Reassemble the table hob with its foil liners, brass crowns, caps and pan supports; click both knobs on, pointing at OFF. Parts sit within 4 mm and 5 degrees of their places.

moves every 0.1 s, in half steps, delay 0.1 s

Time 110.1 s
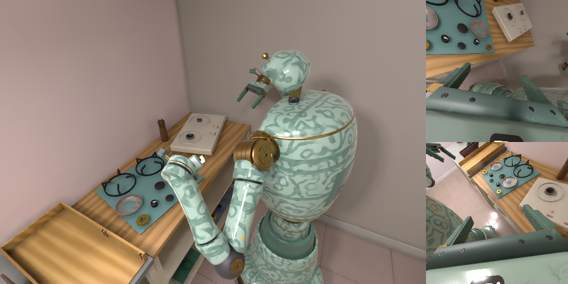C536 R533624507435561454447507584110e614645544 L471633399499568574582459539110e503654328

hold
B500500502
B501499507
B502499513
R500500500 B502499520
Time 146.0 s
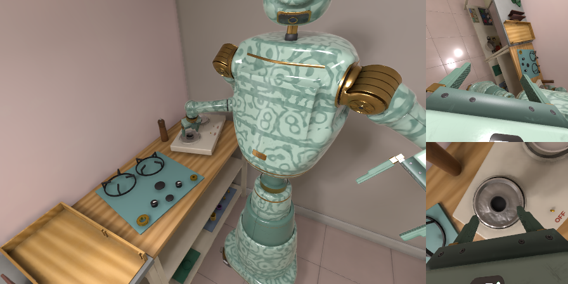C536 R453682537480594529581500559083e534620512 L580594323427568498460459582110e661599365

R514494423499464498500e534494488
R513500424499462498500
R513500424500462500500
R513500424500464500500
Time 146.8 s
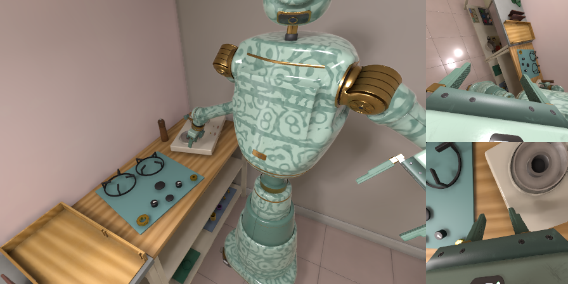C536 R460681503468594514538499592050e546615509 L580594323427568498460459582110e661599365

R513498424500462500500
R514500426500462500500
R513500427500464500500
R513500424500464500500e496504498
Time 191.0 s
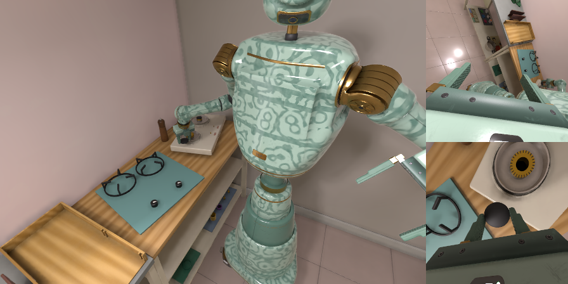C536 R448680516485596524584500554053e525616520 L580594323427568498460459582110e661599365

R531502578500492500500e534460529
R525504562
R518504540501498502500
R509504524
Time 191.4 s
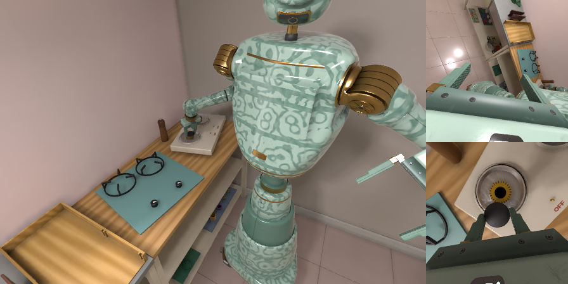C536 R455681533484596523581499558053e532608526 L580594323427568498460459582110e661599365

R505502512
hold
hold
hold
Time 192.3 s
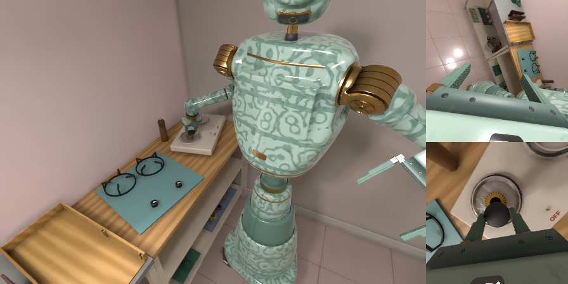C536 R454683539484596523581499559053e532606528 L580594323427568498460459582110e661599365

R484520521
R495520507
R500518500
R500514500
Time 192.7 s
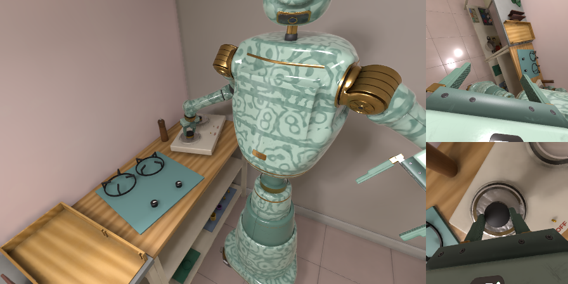C536 R451687543484596523581499559053e527607529 L580594323427568498460459582110e661599365

R500508500
hold
hold
R500502500499500498514
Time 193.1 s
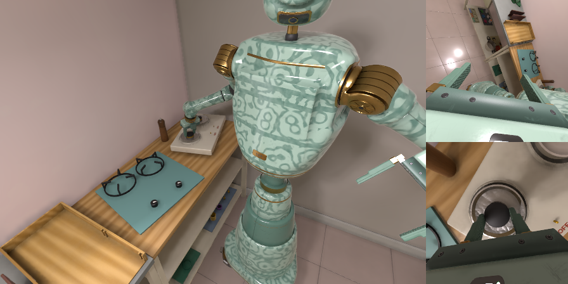C536 R451688543484596523581500559053e526608528 L580594323427568498460459582110e661599365

hold
hold
hold
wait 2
R502488496e507502496
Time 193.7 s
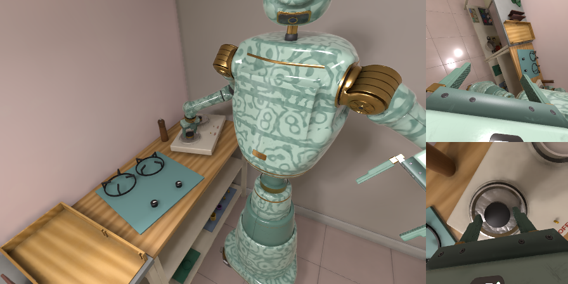C536 R451689543484596523581499559067e526608528 L580594323427568498460459582110e661599365

R504472492
R499454480501496502500
R488444466501490502500
R463460445501482502500
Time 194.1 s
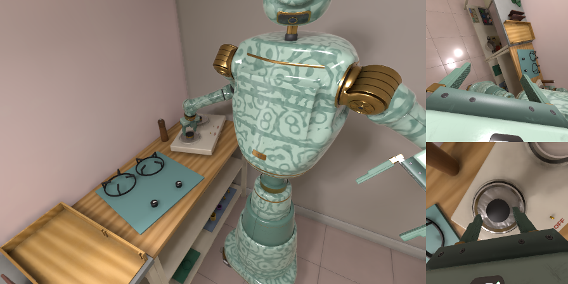C536 R451683541483596523580499560067e528607529 L580594323427568498460459582110e661599365

R437482430503474500479e452514498
R425494425503470500500e438524491
R422498424503468503500e434520492
R423500423501468504500e431516489
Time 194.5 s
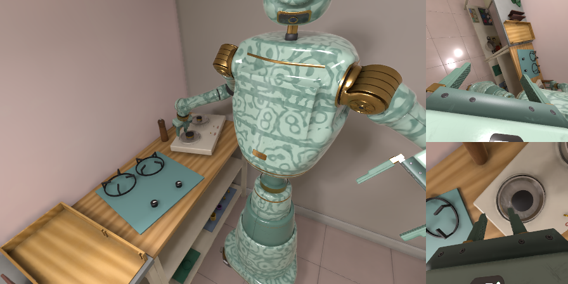C536 R439677527479595521568499573046e520608529 L580594323427568498460459582110e661599365

R425498422500468503500e429514486
R423498423501468502500e426514483
R423498423503468503500e427512480
R423500423501468504500e427508475
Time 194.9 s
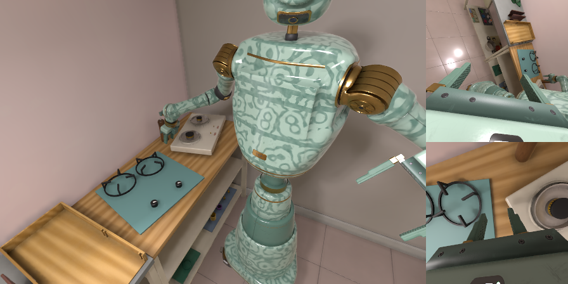C536 R423677510472595517548499588046e504612526 L580594323427568498460459582110e661599365

R426504423500470503500e429508468
R432518427500478503500e433514457
R438534435500486503500e441518448
R453544459
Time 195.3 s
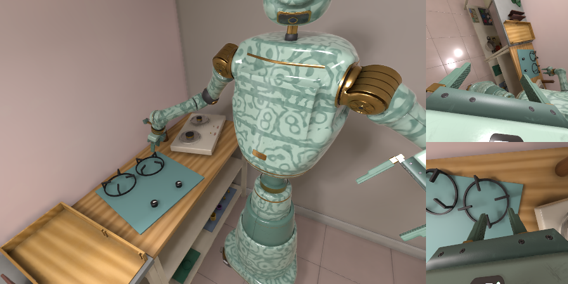C536 R406679493467594511529498596046e488614518 L580594323427568498460459582110e661599365

R468548480
R485540494
R493526501
R498512501
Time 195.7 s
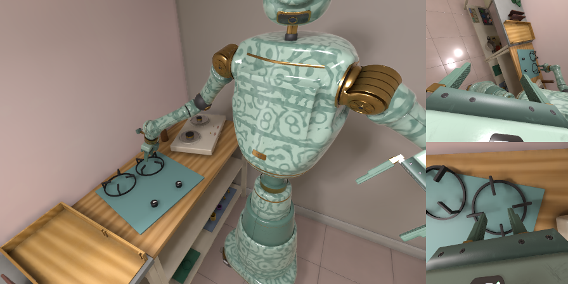C536 R398689488467594511526498597046e480617510 L579594323427568498460459582110e661599365

hold
hold
R500500500
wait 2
R497506503
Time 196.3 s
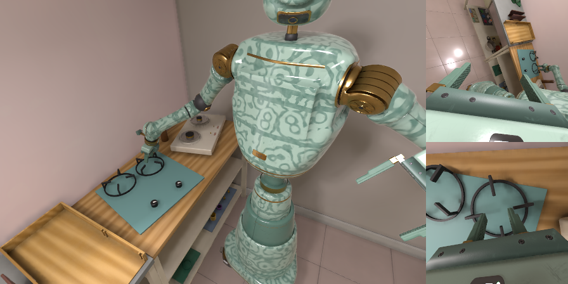C536 R398691488466594510526499597046e480617509 L580594323427568498460459582110e661599365

R495512504
R494518505
R493520504
R494516502
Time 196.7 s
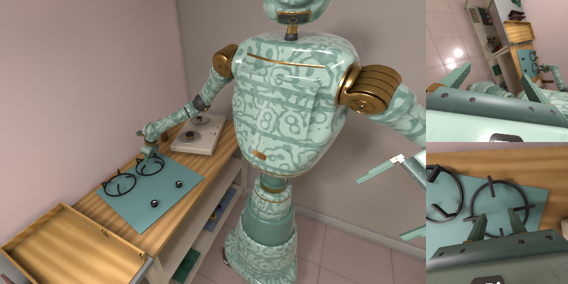C536 R397693488466594510526499597046e479617508 L580594323427568498460459582110e661599365

R496512501500500500512
hold
hold
hold
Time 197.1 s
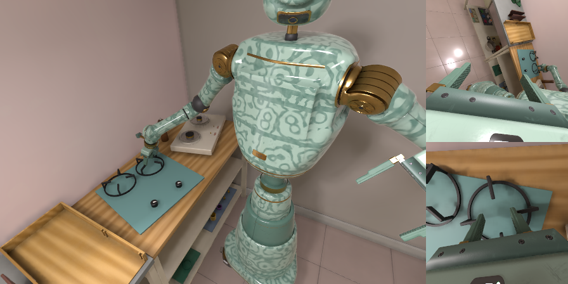C536 R396696489466594510526499597055e477618506 L580594323427568498460459582110e661599365

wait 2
R500490500
R500474500
R497448500
R500430500e509488526
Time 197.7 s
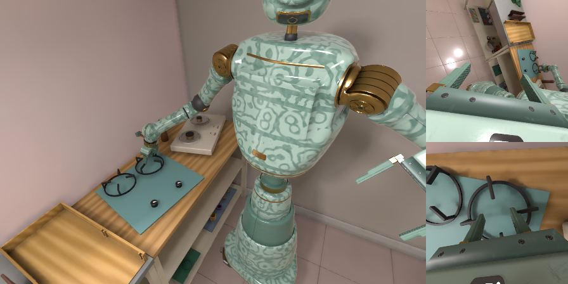C536 R396692489467594510526499597055e478617507 L579594323427568498460459582110e661599365

R500416500e507486528
R500410500e503482529
R497406500e497476528
R498408501e495476525
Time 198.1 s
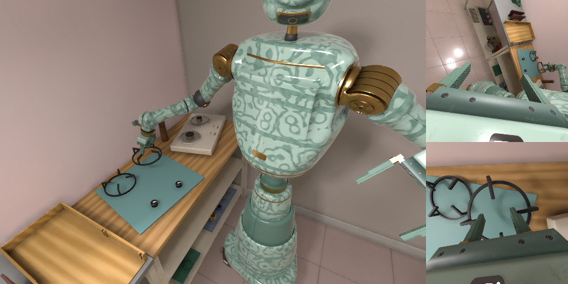C536 R396675489467594510526499597055e479614513 L579594323427568498460459582110e661599365

R498406501e492476522
R499406498498502501500
R500408500
R504414505500500500500
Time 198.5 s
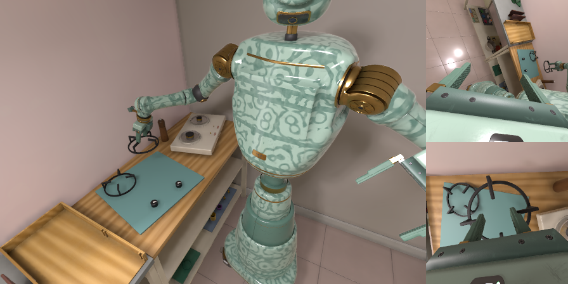C536 R396655489467594510527499596055e477609518 L579594323427568498460459582110e661599365

R506426511
R507440515
R507458512e502490509
R505474509
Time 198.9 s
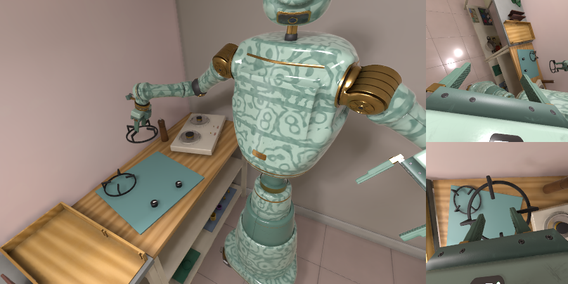C536 R397641491467594510527499596055e476603523 L579594323427568498460459582110e661599365

R501488504
R500494500
hold
hold
hold
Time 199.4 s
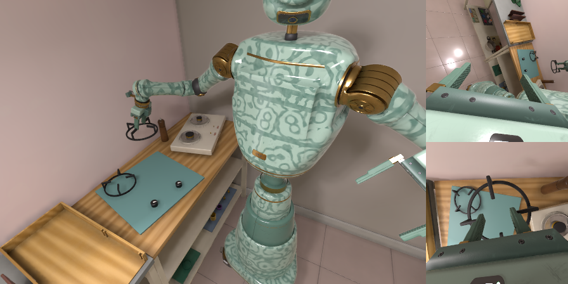C536 R397639492467594510527499596055e476602523 L579594323427568498460459582110e661599365

R509496514500502500500
R519496529500506500500
R531498547500510500500
R541498565500514500500
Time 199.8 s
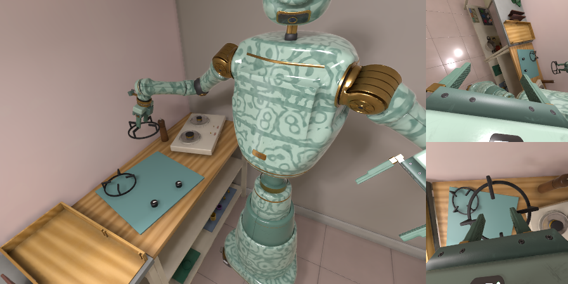C536 R400638496467594511530499595055e478603525 L579594323427568498460459582110e661599365

R551498580500516500500e565516519
R557498591500518500500e574516517
R559498594501520502500e574510517
R559498594503522500500e571506514
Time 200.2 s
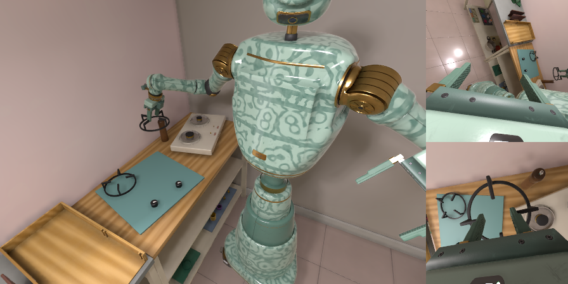C536 R411638514468594515542500591055e492606529 L579594323427568498460459582110e661599365

R559498594502522499500e567504509
R559498594500520500500e565502506
R561500595500520500500e561500504
R561500595502520499500e557498502
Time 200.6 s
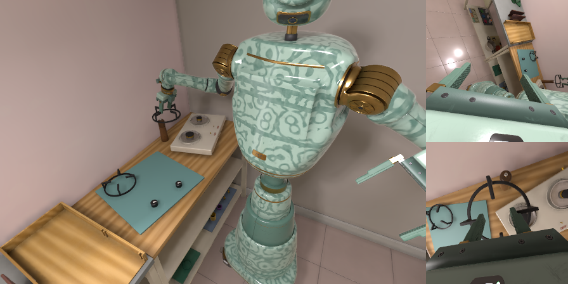C536 R424638534471594519555500583055e507607531 L579594323427568498460459582110e661599365

R559498594502520499500e550496500
R558498592500520500500e544494500
R559498594500520500500e540492501
R559498594502520499500e533492502
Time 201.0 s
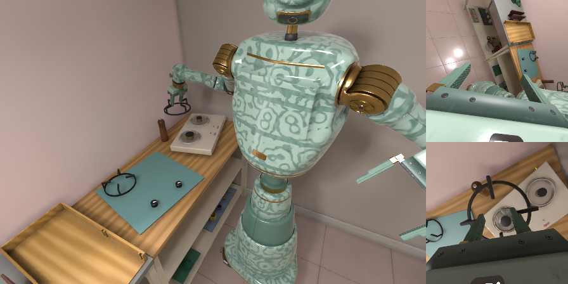C536 R437638555475594523567500574055e519606531 L579594323427568498460459582110e661599365

R559498594502520499500e528490503
R558498592503520500500e524490504
R558498592503520500500e518488506
R558502589500520500500e511488507
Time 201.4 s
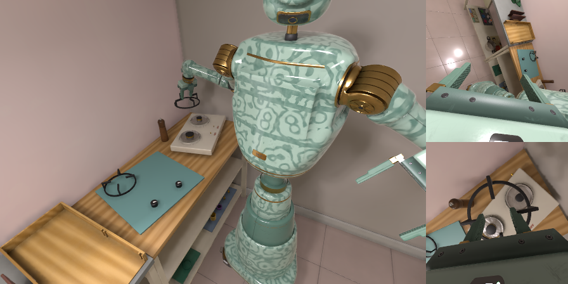C536 R450639576479594528578499563055e525604531 L580594323427568498460459582110e661599365

R551526580500518500500e504500499
R541558565502514499500
R526584541
R512598518
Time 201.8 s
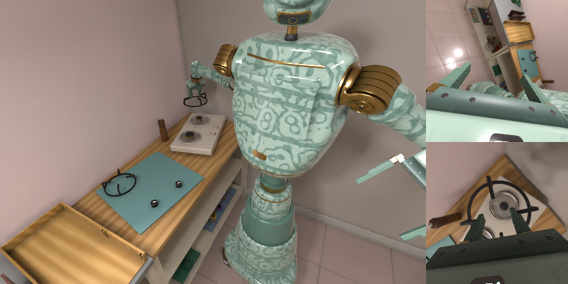C536 R460647593482594530584499554055e526604531 L580594323427568498460459582110e661599365

R506604508
R505600506e475528479
R504586505
R501570502
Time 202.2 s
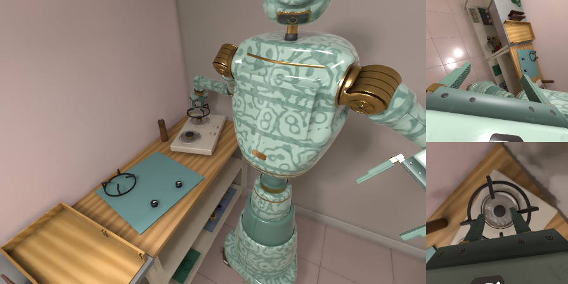C536 R462670596483594530584499554055e522610527 L580594323427568498460459582110e661599365

R498546501
R500526500
R499510498
hold
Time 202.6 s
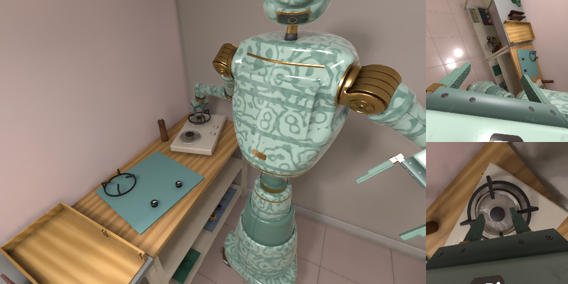C536 R463679596483594530584498554055e519611526 L579594323427568498460459582110e661599365

hold
hold
hold
R499506498
R497514497
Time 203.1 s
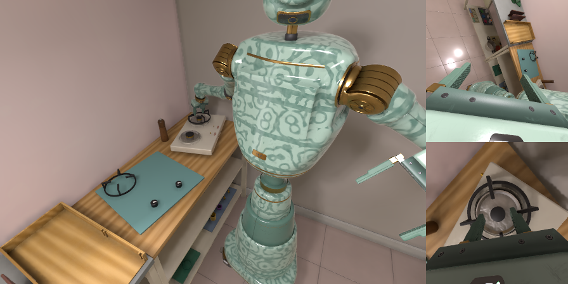C536 R463680596482594530584498554055e518612526 L580594323427568498460459582110e661599365

R500518497
R502516499
R500512500
R499508498
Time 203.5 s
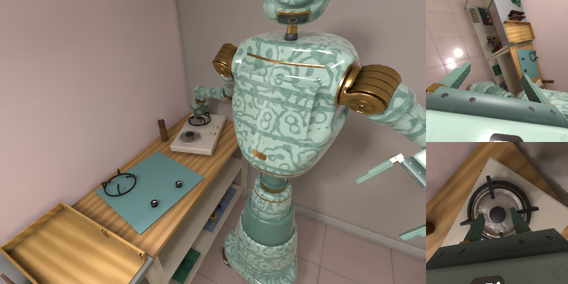C536 R463684596483594530584498554055e517612526 L579594323427568498460459582110e661599365

R499504498
hold
hold
R502498499500500500490
hold
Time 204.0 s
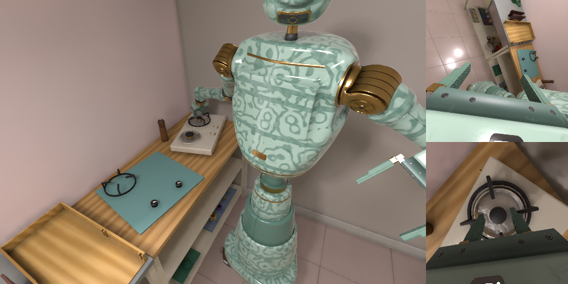C536 R462685596482594530584498554055e516612526 L580594323427568498460459582110e661599365

hold
hold
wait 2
L500498500
Re502510499 Le499506493
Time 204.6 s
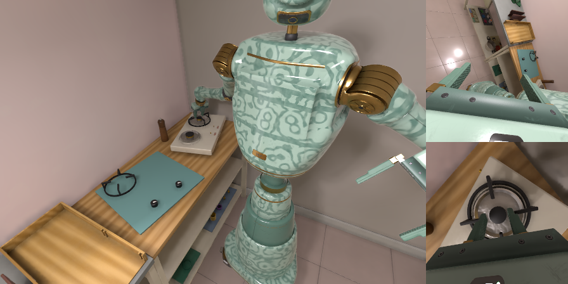C536 R462685596482594530584498554045e516612526 L580594323427568498460459582110e661599365

R500498500e506520498 L500498500e499512486
Re510524500 Le499518480
Re511526504 Le498520476
Re511528504 Le498522476
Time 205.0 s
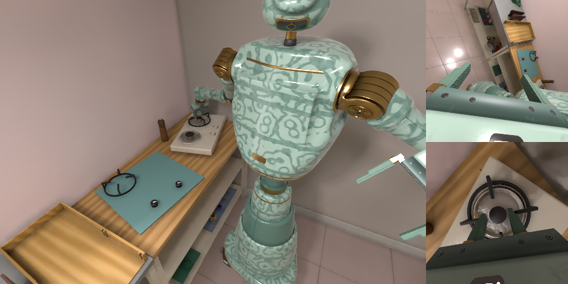C536 R462685596482594530584498554045e517616525 L580593323427568498460459582110e661602363

Re510526502 L500500500e496522477
Re507524502 L500500500e498518478
R500500500e505520503 Le499516483
R500502500e503514503 L500502500
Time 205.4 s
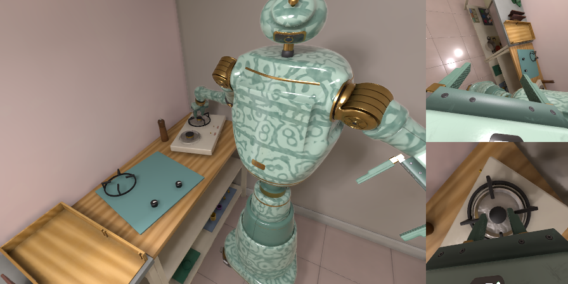C536 R462685596483594530584498554045e520622526 L580594323427568498460459582110e660606358

hold
hold
hold
hold
R503486497 L500500500
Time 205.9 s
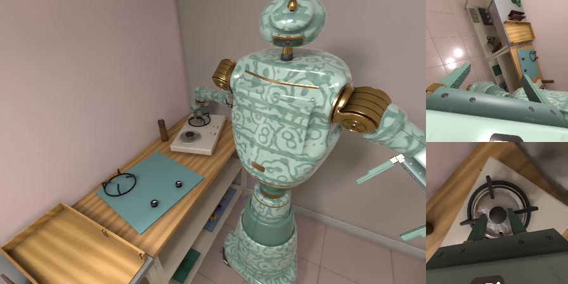C536 R462685596482594530584498554045e520623526 L580594323427568498460459582110e660607356

R506470492
R510450484
R513432479
R515420474e538486502
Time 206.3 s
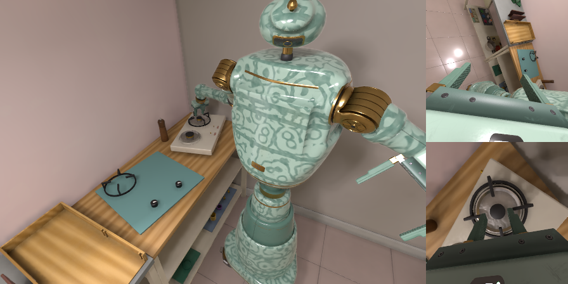C536 R463680594482594530584498554045e524622526 L580594323427568498460459582110e660607356

R515416472e535486502
R513416469498498501500
R505422462498496501500
R478446443500488500500
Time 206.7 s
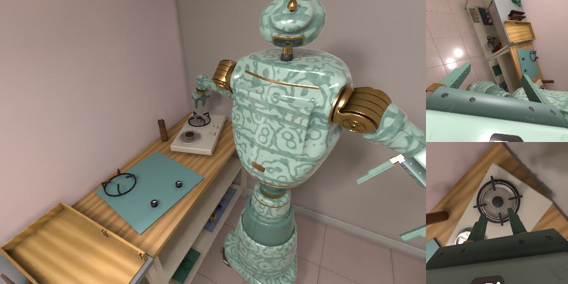C536 R467661588482593531584499554045e533619526 L580594323427568498460459582110e660607356

R453470425500478500500e502502499
R439488413500472500500e488512495
R433496410501472502500e482514494
R432498411503472503500e477514498
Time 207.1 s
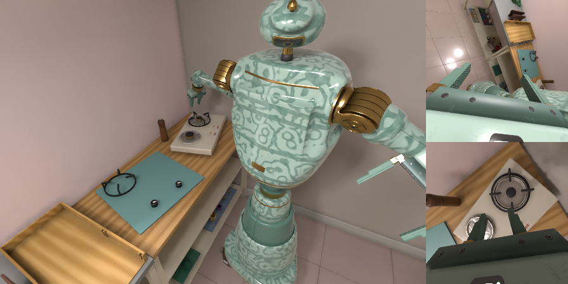C536 R459653572477593528576498565045e535618526 L580594323427568498460459582110e660607356

R432498411500470503500e472514500
R430498410500470503500e466512502
R430498410500472503500e460512502
R433498413500472503500e457512502
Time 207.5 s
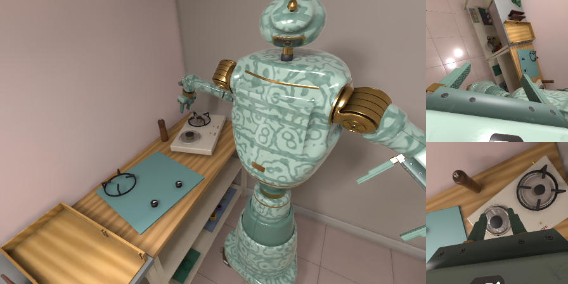C536 R444652553470592524560499580045e529621526 L580594323427568498460459582110e660607356

R433498413500472503500e452510501
R433498413501470504500e447508502
R433498413501470504500e443508500
R433498413500472503500e438506497
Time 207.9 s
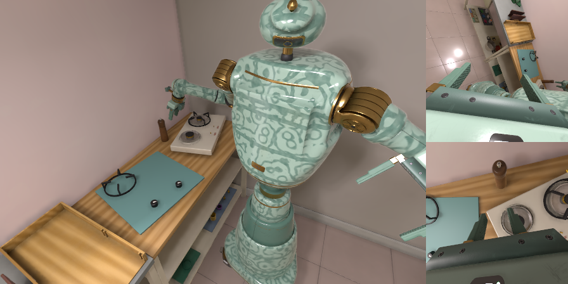C536 R431652536464592519544499590045e518623526 L580594323427568498460459582110e660607356

R433496413500472503500e434504495
R433498413500472503500e432502494
R434498411500472503500e430502491
R434496411498472504500e430500488
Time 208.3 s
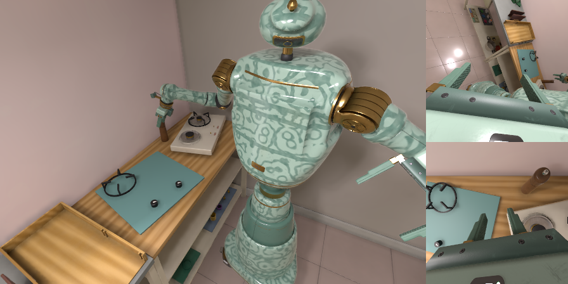C536 R414652514459591510521499598045e503624526 L580594323427568498460459582110e660607356

R433496413498472504500e428496485
R433498413499470506500e427492480
R434498411501470504500e427490477
R434496411498472504500e426488473
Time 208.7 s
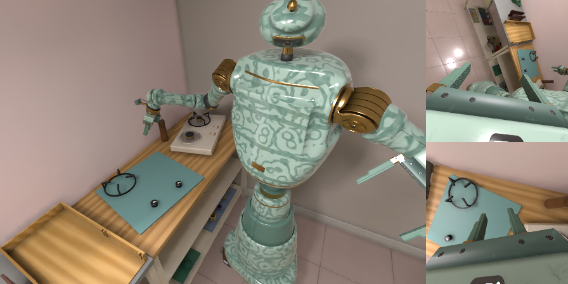C536 R400652495455590501499499600045e487623522 L580594323427568498460459582110e660607356

R433496413498472504500e426486467
R433500413498472504500e428486461
R436506413498472504500e433488454
R441528419497476503500e447498448
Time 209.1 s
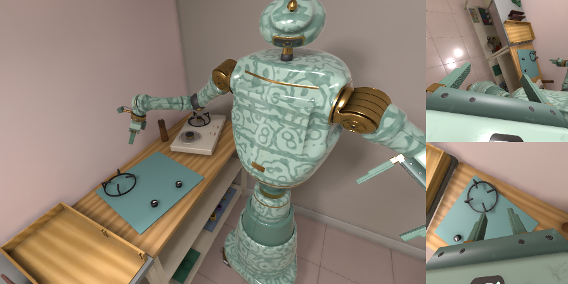C536 R385652475455589491478498598045e471620515 L580594323427568498460459582110e660607356

R450554430497480503500e463512443
R464580447e483526444
R476598465498496501500e496532449
R485604473498498501500e502532452
